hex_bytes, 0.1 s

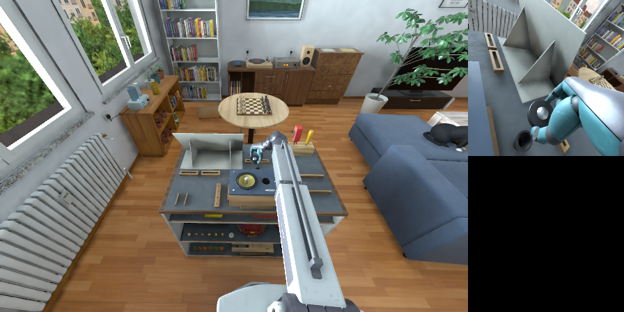R 127 736 758, -10 99 -8, -59 1 81, 29, tips 15 11 123, 15 77 123, 7 32 70, -8 29 64, -17 31 56. Base. Camera 879, 0 69 73, 100 0 0

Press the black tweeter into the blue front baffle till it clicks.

872728756800800800DB8800800800800800800800800800800800800800800800800800800
